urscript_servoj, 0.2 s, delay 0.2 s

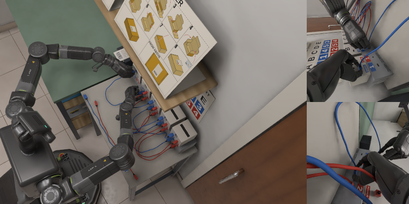R joints 109 2 -122 73 27 -17 26, 672 131 47, 81 3 -58, -2 100 2, 14, tips 15 27 124, 15 67 125, 6 43 74, -10 40 66, -21 39 60. L joints 108 55 -102 85 126 -27 -100, 680 243 126, 80 -3 -60, 1 100 -3, 4, tips 15 -35 124, 15 -62 125, 6 -45 63, -10 -43 56, -22 -41 51. Torso joints 183. Base. Camera 269 -489 1544, 27 32 -91, 86 -50 8
servoj([1.9076, 0.0357, -2.1257, 1.2731, 0.4699, -0.2903, 0.4587]) # right
rq_move(219) # right
set_thumb([0.015, 0.027, 0.124]) # right
set_index([0.015, 0.067, 0.125]) # right
set_middle([0.006, 0.043, 0.074]) # right
set_ring([-0.010, 0.040, 0.066]) # right
set_little([-0.021, 0.039, 0.060]) # right
servoj([1.8786, 0.9604, -1.7796, 1.4820, 2.2011, -0.4768, -1.7440]) # left
rq_move(245) # left
set_thumb([0.015, -0.035, 0.124]) # left
set_index([0.015, -0.062, 0.125]) # left
set_middle([0.006, -0.045, 0.063]) # left
set_ring([-0.010, -0.043, 0.056]) # left
set_little([-0.022, -0.041, 0.051]) # left
set_torso([0.183])
set_base([0.000, 0.000, 0.0000])

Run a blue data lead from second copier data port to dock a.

servoj([1.9026, 0.0477, -2.1115, 1.2993, 0.4518, -0.3127, 0.4598]) # right
rq_move(238) # right
set_thumb([0.015, 0.033, 0.123]) # right
set_index([0.016, 0.060, 0.124]) # right
set_middle([0.006, 0.044, 0.073]) # right
set_ring([-0.010, 0.040, 0.065]) # right
set_little([-0.021, 0.038, 0.060]) # right
servoj([1.8851, 0.9707, -1.7861, 1.5007, 2.1925, -0.4706, -1.7319]) # left
rq_move(237) # left
set_thumb([0.015, -0.034, 0.124]) # left
set_index([0.016, -0.064, 0.125]) # left
set_little([-0.021, -0.042, 0.052]) # left
set_base([0.000, 0.000, -0.0001])
